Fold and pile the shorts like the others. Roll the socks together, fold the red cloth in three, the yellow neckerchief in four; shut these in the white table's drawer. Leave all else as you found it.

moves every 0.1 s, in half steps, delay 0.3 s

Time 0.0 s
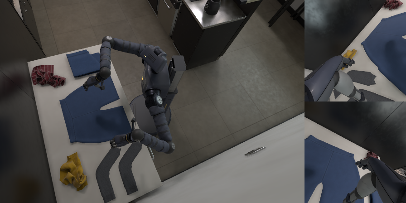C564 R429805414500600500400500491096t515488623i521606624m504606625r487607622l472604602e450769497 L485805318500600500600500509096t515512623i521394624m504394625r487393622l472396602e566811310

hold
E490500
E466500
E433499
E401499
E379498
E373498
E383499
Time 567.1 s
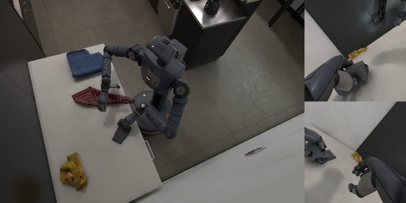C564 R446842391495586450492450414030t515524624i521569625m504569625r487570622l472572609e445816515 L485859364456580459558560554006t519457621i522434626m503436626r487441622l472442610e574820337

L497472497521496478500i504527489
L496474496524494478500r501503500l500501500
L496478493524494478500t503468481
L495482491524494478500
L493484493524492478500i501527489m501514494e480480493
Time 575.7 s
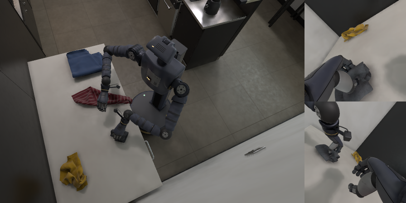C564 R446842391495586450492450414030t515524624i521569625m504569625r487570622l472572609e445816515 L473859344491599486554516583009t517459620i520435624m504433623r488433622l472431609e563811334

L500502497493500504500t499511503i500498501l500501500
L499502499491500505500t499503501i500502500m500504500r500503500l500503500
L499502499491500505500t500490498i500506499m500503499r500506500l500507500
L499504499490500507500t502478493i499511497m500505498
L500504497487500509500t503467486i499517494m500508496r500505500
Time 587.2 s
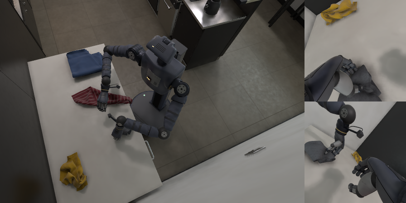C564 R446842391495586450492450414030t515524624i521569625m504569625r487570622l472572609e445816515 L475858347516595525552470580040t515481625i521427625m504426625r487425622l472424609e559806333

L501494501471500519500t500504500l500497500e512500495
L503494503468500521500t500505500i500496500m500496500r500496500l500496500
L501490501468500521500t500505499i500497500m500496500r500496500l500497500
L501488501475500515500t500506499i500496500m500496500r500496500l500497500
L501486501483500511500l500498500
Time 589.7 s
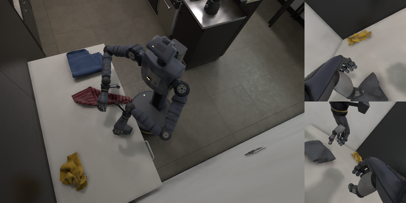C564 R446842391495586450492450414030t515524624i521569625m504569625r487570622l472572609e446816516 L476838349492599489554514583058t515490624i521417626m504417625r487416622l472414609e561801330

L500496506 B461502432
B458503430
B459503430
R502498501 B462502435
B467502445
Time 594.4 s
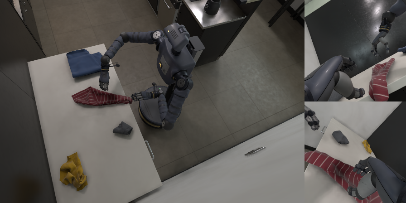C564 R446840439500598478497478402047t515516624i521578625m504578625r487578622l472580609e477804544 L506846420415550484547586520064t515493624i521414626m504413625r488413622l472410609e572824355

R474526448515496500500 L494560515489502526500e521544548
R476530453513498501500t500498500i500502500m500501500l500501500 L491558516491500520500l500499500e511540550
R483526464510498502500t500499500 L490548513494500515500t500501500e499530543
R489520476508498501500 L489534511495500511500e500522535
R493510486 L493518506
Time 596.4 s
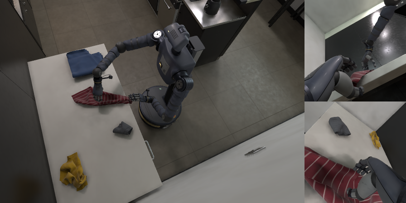C564 R436848420500600498502498400055t515512624i521582625m504581625r487582622l472584609e472800513 L495866428403514482513599506059t515488625i521415626m504414625r488413622l473414610e574841377

Lt500501500r500502500l499498499
Lt500492500i500504500m500502500l499499499
Lt500498500i500503500l499497499
L500500500t500490499i500505499m500504499l499498498
Lt500500499i500502500m500503500r500503500l499496498
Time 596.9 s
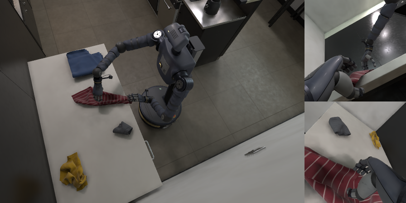C564 R436848420500600498502498400055t515512624i521582625m504581625r487582622l472584609e472800513 L493866428403514482513599506061t515491625i521415626m504415625r488415622l473416611e573841377

Lt500494500i500503500m500502500l500501499
Lt500501500i500502500m500503500r500504500
Lt500495500i500503500m500501500r500503500l500505500
Lt500499500i500503500m500503500r500503500l500502500
Lt500495500i500503500r500504500l500505500
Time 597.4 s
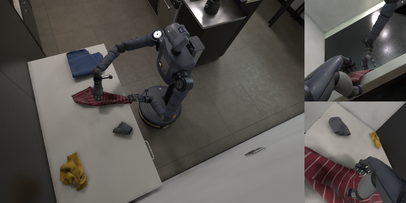C564 R436848420500600498502498400055t515512624i521582625m504581625r487582622l472584609e472800513 L493866428403514482513599506049t515483624i521420625m504419625r488418622l472415609e573841377

Lt501483497i499510499m500506499l500503500
Lt500498500i500502500m500501500
Lt500491498i500506499m500504499r500506500l500507500
Lt499508502i500498501m500502501r500502500l500503500
Lt500504501i500501500m500503500r500503500l500502500
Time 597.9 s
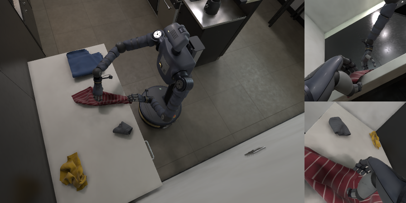C564 R436848420500600498502498400055t515512624i521582625m504581625r487582622l472584609e472800513 L493866428403514482513599506030t516472623i521429625m504425625r488424622l473421609e573841377

Lt500504501i500499500m500499500r500504500l500503500
Lt501492498i500505499m500501499r500505500l500505500
Lt501483496i500508498m500503499
Lt502478493i500511497m500505499
Lt503471488i499516495m500509498r500502500l500501500
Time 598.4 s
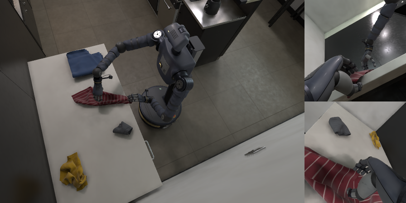C564 R436848420500600498502498400055t515512624i521582625m504581625r487582622l472584609e472800513 L493866428403514482513599506032t515475624i521429625m504426625r488430622l472428609e573841377

Lt503475488i499515496m500509498r500503500l500502500
Lt502483492m500508498r500504500l500504500
Lt502484492i500514496m500505499r500504500l500505500
Lt502486494m500504500r500504500l500505500
Li500515495r500504500l500504500
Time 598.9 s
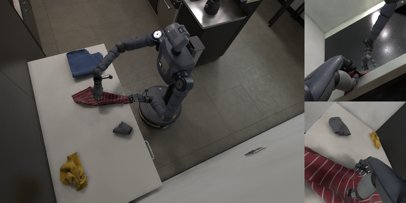C564 R436848420500600498502498400055t515512624i521582625m504581625r487582622l472584609e472800513 L493866428403514482513599506000t516451617i520439623m504437622r488434622l472432609e573841377

L500498500t502487494m500503500r500504500l500503500
Lt502484491i499518494m500504499l500503500
Lt503481489i499520493m500504499r500503500
Lt503479488i499522492m500505499l500502500
Lt504476485i499523490m501506498r500502500l500502500
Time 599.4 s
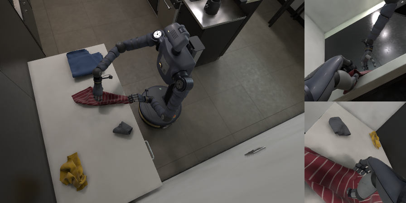C564 R436848420500600498502498400055t515512624i521582625m504581625r487582622l472584609e472800513 L493866428403514482513599506000t517451619i521439625m504442622r488441622l472439610e573841377

Lt504475485i499524490r500502500l500502500
Lt504475484m501506498l500502500
Lt505475484i502525490r500502500
Lt506474484m501507498l500501500
Ll500501500
Li503526489r500502499l500501500
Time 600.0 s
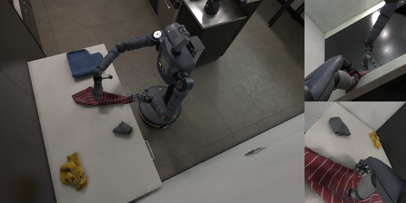C564 R436848420500600498502498400055t515512624i521582625m504581625r487582622l472584609e472800513 L493866428403514482513599506000t515450619i516439625m504443623r488444622l472442609e573841377

Lt506473483i503527489m501508497l500502500
hold
Lr500501500
Lt504473483i498528488m500507497r500502500l500501500
hold
Lt504473482m500508496l500501500
Lt504472482i499529487r500501500
Ll500501500
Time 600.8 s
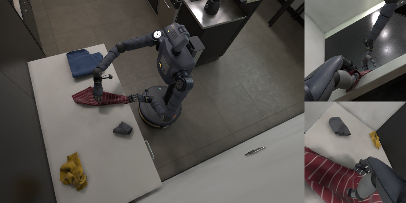C564 R436848420500600498502498400055t515512624i521582625m504581625r487582622l472584609e472800513 L493866428403514482513599506000t517449620i521439626m504444624r488447621l472445610e573841377

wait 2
R500496504498504499500 L500494500
R499492508496510498500i500499500 L500486500501500498500
R496490514494516500500 L499476497502500496500
R497486518492520499500t500501500r500499500l500499500 L499468497502502494500
R496482524489526495500m500499500 L499458497503502493500
R495480528487530495500m500500501r500498500l500498500 L497448497505502493500e499480467
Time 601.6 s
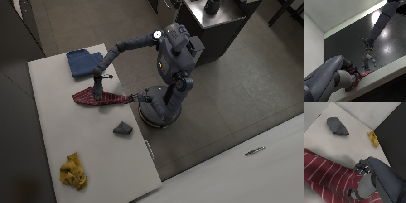C564 R435847421501600496497496400055t515512624i521581625m504582625r487582622l472584609e471800515 L493864428403515482514599506000t517448620i521439627m503445623r488448621l472446610e573841376

R495482533485530494500t500506500i500497500m500499500e504500556 L496444494506502492500e498476464
R495480533484528491500t500502500i500498500m500498500 L494442493505504489500
R494482534484526491500t500507500i500496500 L494438493505504489500
R493484536484526491500t500499500i500499500m500498500r500499500l500499500 L492434492507504490500
R491484542482524490500 L489432489507502490500
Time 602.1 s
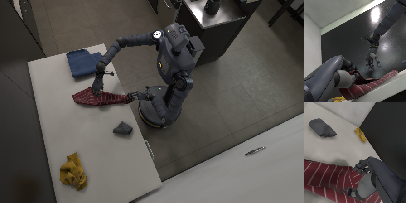C564 R434841429503599483469485406049t515516624i521579625m504580625r487580622l472582609e473801531 L492850426404524485523597510000t517448620i521438627m503445623r488448621l472446610e574835366

R492484544479524489500t500498500m500499500r500498500 L484428487507502488500e491470470
R491484546477524488500 L478424484508504486500e485464468
R491484548478522486500l500499500 L475420483508504486500e485464470
R491486548478520484500m500499500 L473418482508504486500e481462473
R493488547478520484500m500499500r500499500l500499500 L471418481508504486500e476460475
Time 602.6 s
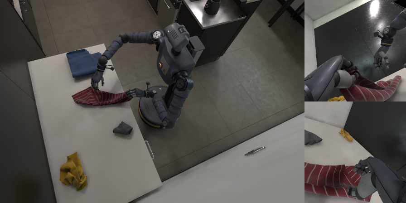C564 R432837439506593465447473420048t515516624i521578625m504578625r487579622l472581609e478804546 L489832423407536490535593515000t517448620i521438627m503445623r488448621l472446610e573827358

R495490543478518484500t500505500i500497500m500499500 L471420481508504486500e475458476
R496490540479516482500t500502500i500498500m500499500l500499500 L471422481508504486500e473456478
R496492535479514482500t500506500i500497500m500498500 L473422482508504486500e472452479
R499494532481512483500t500499500i500499500m500499500r500499500l500499500 L474424480507504488500e472448479
R502496531481512483500t500499500i500501500 L474424480509504489500e474446480
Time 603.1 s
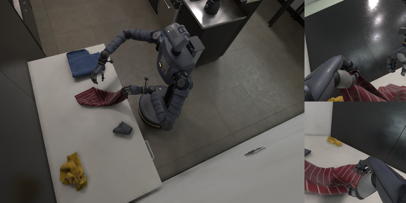C564 R430833450511583446430468437043t515518624i521576625m504577625r487578622l472580609e485805559 L481811419413549496547586520000t517448620i521438627m503445623r488448621l472446610e567816351

R503496529481512483500i500501500m500499500r500499500l500499500 L471426481510504487500e473444482
R504498528482510481500 L471426481510504487500e474440485
R504498528482510481500m500500501r500499500l500498500 L471428481510504487500
R504498526482510481500t500505500i500497500m500499500 L469428480510506487500
R508498523483508480500t500500501i500499500r500499500 L469428480512506488500
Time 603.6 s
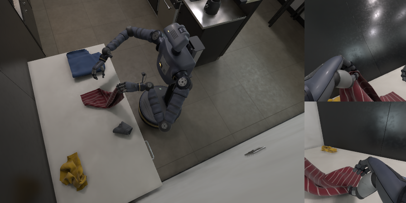C564 R431831457516571432419469449043t515518624i521576625m504576625r487577622l472579609e490805566 L475793415418558503557579524000t517448620i521438627m503445623r488448621l472446610e561805347

R507500518484506482500t500505499i500497499m500498499 L475436483511504489500
R507500514487504486500t500499500i500501500m500499500 L478448486508504492500e490454493
R505500509489502489500i500501500 L483462489505504493500e493464497
R504500506492500492500m500501500 L489472491504502495500e497478497
L495484496
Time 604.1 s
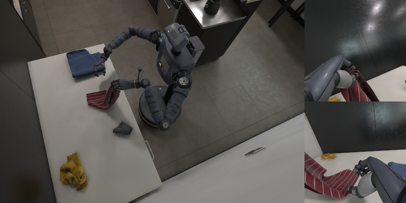C564 R432830463521555419411477461037t515522624i521573625m504574625r487576622l472577609e496808571 L467774410426566513566569528000t517448620i521438627m503445623r488448621l472446610e556788343

hold
R500500500
hold
hold
hold
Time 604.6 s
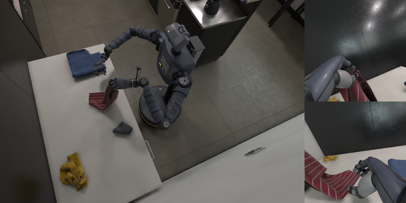C564 R433830464523552418410479461040t515520624i521575625m504575625r487576622l472577609e497809571 L465770409427567515568567529000t517448620i521438627m503445623r488448621l472446610e555785343

hold
hold
hold
hold
hold
hold
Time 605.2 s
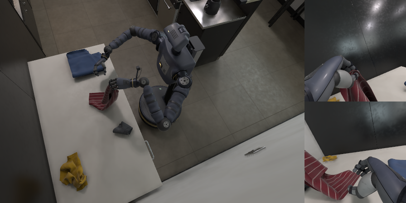C564 R433830464523552418410479461040t515520624i521575625m504575625r487576622l472577609e497809571 L465770409427567515568567529000t517448620i521438627m503445623r488448621l472446610e555785343

R508498497502504501500i500499500m500499500r500499500
R515494495504508502500t500501500i500501500m500501500
R519492495506510502500t500501500i500499500m500499500
R520490493506510502500t500500499
R522492494504510502500t500499500
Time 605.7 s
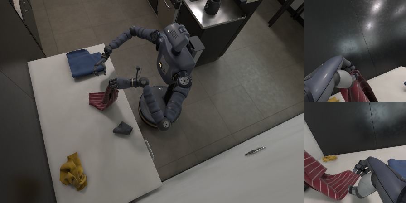C564 R434830463521553418410479463040t515520624i521575625m504575625r487575622l472577609e497806573 L465770409427567515568567529000t517448620i521438627m503445623r488448621l472446610e555785343

R525492493504508502500t500501500i500501500m500501500l501499500
R531490487504510502500t500505500i500498500m500499500
R535486484505516504500t500500501i500501500m500501500l500499500e529552497
R533484488507520505500t500499500i500499500m500499500r500499500e534564491
R536482487507524505500e536572483
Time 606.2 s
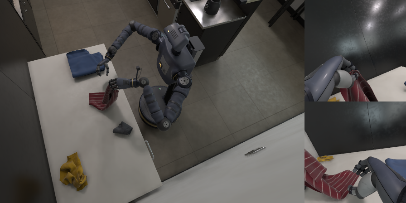C564 R439828462514556418407478469040t515520624i521574625m504574625r487575622l472577609e496799576 L465770409427567515568567529000t517448620i521438627m503445623r488448621l472446610e555785343

R542482483507526505500i500499500m500498500l500499500
R542480479504526506500
R538480477503524503500t500501500i500499500r500499500
R530482476502522501500t500505500i500499500
R524484473499520497500t500501500
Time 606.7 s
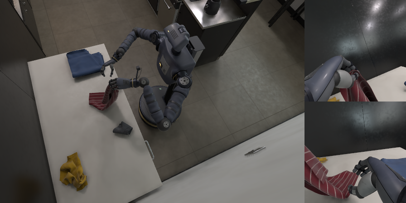C564 R448824458497561421404476486038t515521624i521573625m504573625r488574622l472576609e505816573 L465770409427567515568567529000t517448620i521438627m503445623r488448621l472446610e555785343

R521486472494520498500
R518486473493522497500l500499500
R518486473489524495500
R518486473486526496500i500501500r500499500
R518488473484528497500t500505499i500499500m500499500
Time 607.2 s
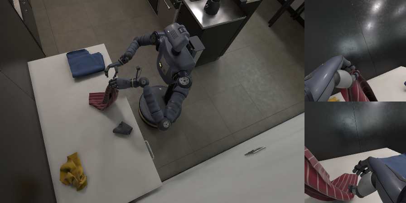C564 R455819452480560423403476506035t515522624i521572625m504572625r488573622l472575609e508832558 L465770409427567515568567529000t517448620i521438627m503445623r488448621l472446610e555785343

R515488474482530497500t500501500e532542418
R515490474480530496500t500504500i500498500e535534417
R517490475479530498500t500498500i500499500e539530419
R517490475481530499500t500498500e538524421
R515490474481530499500t500498500r500499500l500499500e521512429
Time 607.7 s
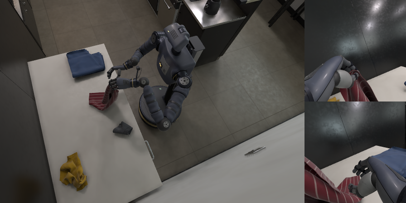C564 R459816445462551422407482533033t515524624i521572625m504572625r488572622l472574609e515844537 L465770409427567515568567529000t517448620i521438627m503445623r488448621l472446610e555785343

R514490473481526499500e503502442
R513492475484524497500t500499500i500501500m500501500e492496453
R512494477486520498500t500504500i500498500m500499500e498496454
R512494477487516499500t500501500i500499500 L500500500
R512496477491512501500t501506499i500497500
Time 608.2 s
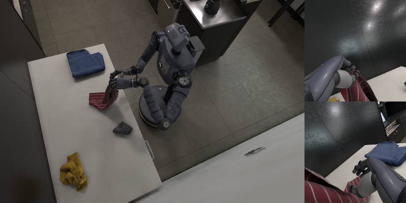C564 R462812438441537428421493561034t515523624i521571625m504571625r488571622l472573609e521849516 L465770409427567515568567529000t517448620i521438627m503445623r488448621l472446610e555785343

R510496476494508500500t500498500i500501500
R498498475
R482502475
R475502476
R477502482e483492489
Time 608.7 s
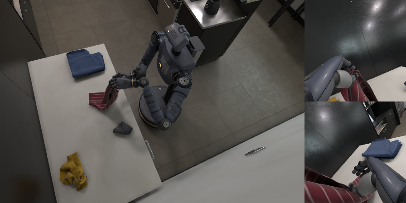C564 R465811433433531432429500570029t515526624i521569625m504570625r488571622l472573609e524849507 L465770409427567515568567529000t517448620i521438627m503445623r488448621l472446610e555785343

R483502489
R490502493
R491500496
R487500495
R482502490e484494497
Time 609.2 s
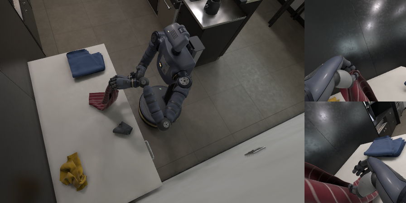C564 R460811427433531433429500570033t515523624i521571625m504570625r488571622l472573609e521847503 L465770409427567515568567529000t517448620i521438627m503445623r488448621l472446610e555785343

R481502490e474490500
R482502492e471488501
R485502494e475488502
R489500495e482492501
R491500496
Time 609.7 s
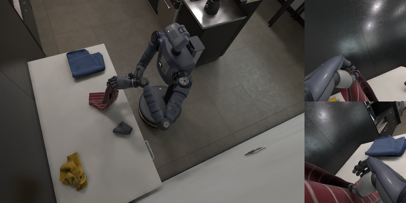C564 R456812425433531432429500570033t515523624i521571625m504570625r488571622l472573609e518846502 L465770409427567515568567529000t517448620i521438627m503445623r488448621l472446610e555785343

hold
hold
hold
hold
hold
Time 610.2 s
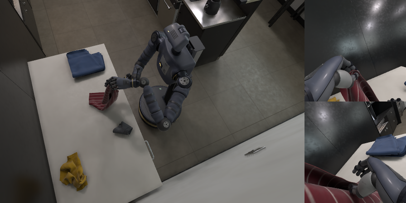C564 R453812424433531432429500570033t515523624i521571625m504570625r488571622l472573609e514844502 L465770409427567515568567529000t517448620i521438627m503445623r488448621l472446610e555785343

hold
R500504500t500502500i500499500r500495500l500495500
R497508501t501508499i500497500m500498500
R497514503t500502500i500499500m500499500
R497518503t501507499i500496500m500497500r500497500l501497500
R497522503t500496501i500501500m500500501r500504500l501503500
R496524505t500498500i500501500m500501500r500502500l500502500
R495528507t499496501i500501500m500501500r500503500l500503500
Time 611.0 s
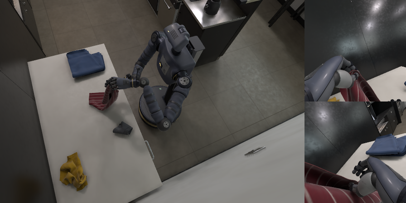C564 R452814424433531432429500570027t515528624i521569625m504569625r488566622l472569609e514845503 L465770409427567515568567529000t517448620i521438627m503445623r488448621l472446610e555785343

R494528508t499500500i500501500m500499500r500498500l500498500
R497526507t500506500i500497500m500497500r500495500l500495500e501502518
R497526507t500502500i500498500r500499500l500499500
R497524507t501507498i500496499m500498499r500497500l500497500
R498520506t500498500i500499500m500499500r500502500l500502500
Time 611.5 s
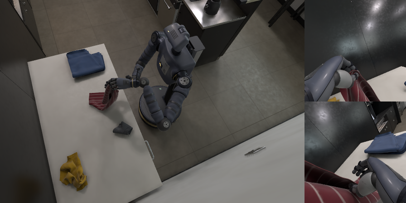C564 R451821425433531432429500570029t515525624i521569625m504569625r488568622l473570609e516846507 L465770409427567515568567529000t517448620i521438627m503445623r488448621l472446610e555785343

R500514504
R500510504t499499502i500499501m500498501r500499500l500499500
Rt500503500i500499500m500499500r500496500l500496500
R500502500t501516496i500493498m500496499r500494500l500495500
R501500498t500503499i500499499m500499499l500496500
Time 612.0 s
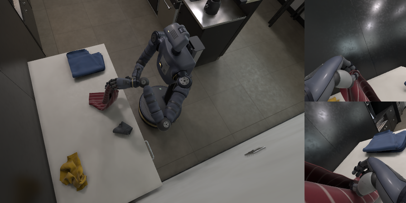C564 R451826427433531432429500570023t515529624i521566625m504566625r488566622l472568610e517847511 L465770409427567515568567529000t517448620i521438627m503445623r488448621l472446610e555785343

R503500497t501511497i500494499m500496499r500497499l500497500
R503500497t499495502i500501501m500498500
R503500497t500498502i500499501m500497501r500497500l500497500
R503500499t499497502i500499501m500497501
R503500499t500502501i500497501m500496501r500495500l500494500
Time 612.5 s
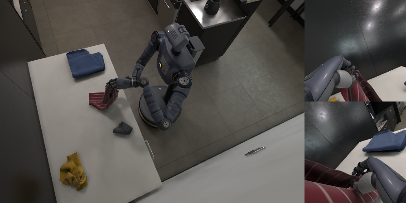C564 R451827427433531432429500570008t516539622i521561624m504562624r488560622l472562610e518847511 L465770409427567515568567529000t517448620i521438627m503445623r488448621l472446610e555785343

R503500499t500504500i500496500m500495500r500495500l500494500
R503500499t500505500i500495500m500495500r500495500l501494500
Rt500505500i500494500m500494500r500495500l501494500
R501500498t500504500i500495500m500495500r500495500l500494500
Rt500506500i500494500m500494500r500495500
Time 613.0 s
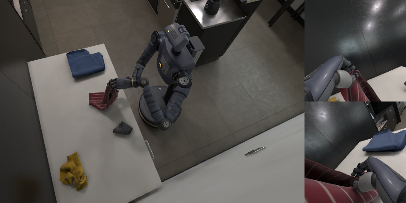C564 R452827426433531432429500570004t515538624i521558625m504556626r488554622l472555610e518847511 L465770409427567515568567529000t517448620i521438627m503445623r488448621l472446610e555785343

Ri500493499m500493499
Rt500503499i500492498
Rt501522492i499487495m501492496
Rt503539481i498479490m501489493
Rt506549471i497474486m501487491
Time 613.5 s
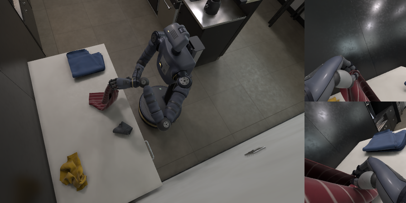C564 R452827426433531432429500570000t515539626i521554627m504552627r487548622l472549610e518847510 L465770409427567515568567529000t517448620i521438627m503445623r488448621l472446610e555785343

Rt505547472m501487492
hold
hold
hold
hold
